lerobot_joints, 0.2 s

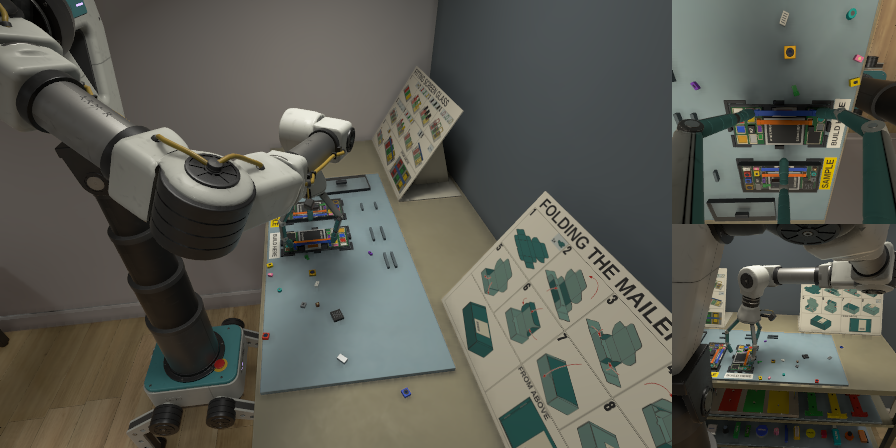R joints 62 37 -87 100 -111 74 93, 429 -41 44, 0 14 -99, -87 49 7, 101, tips 0 -57 199, 52 31 199, -47 27 199. Torso joints 522. Base. Camera 432 -774 633, 6 79 -61, 99 -11 -4
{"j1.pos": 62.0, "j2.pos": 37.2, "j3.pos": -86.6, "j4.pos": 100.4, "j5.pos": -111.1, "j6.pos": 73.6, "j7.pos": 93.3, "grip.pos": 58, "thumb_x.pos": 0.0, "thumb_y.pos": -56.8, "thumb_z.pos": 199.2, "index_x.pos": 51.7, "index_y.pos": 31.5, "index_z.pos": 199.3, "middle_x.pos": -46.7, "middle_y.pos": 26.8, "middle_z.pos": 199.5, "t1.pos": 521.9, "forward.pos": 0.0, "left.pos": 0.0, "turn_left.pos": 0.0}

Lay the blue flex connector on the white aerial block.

{"j1.pos": 62.1, "j2.pos": 36.3, "j3.pos": -87.5, "j4.pos": 99.7, "j5.pos": -111.8, "j6.pos": 72.7, "j7.pos": 93.9, "grip.pos": 50, "thumb_x.pos": 0.0, "thumb_y.pos": -53.7, "thumb_z.pos": 199.3, "index_x.pos": 48.4, "index_y.pos": 28.0, "index_z.pos": 199.5, "middle_x.pos": -46.8, "middle_y.pos": 26.9, "middle_z.pos": 199.5, "t1.pos": 521.5, "forward.pos": 0.0, "left.pos": 0.0, "turn_left.pos": 0.0}
